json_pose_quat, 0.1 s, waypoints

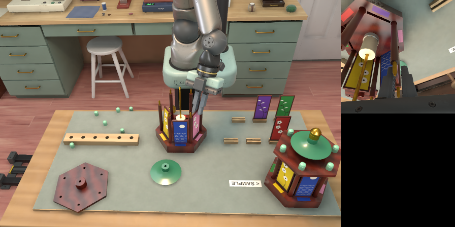R 456 37 165, 37 -21 -91, 50 87 0, 10. Camera 1188 8 820, -74 -6 -67, -5 100 -4
{"arm": {"position": [0.456, 0.037, 0.165], "rotation": [0.210, 0.253, 0.943, -0.056], "gripper": 0.010}}

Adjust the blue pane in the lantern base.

{"arm": {"position": [0.456, 0.037, 0.170], "rotation": [0.206, 0.254, 0.943, -0.057]}}
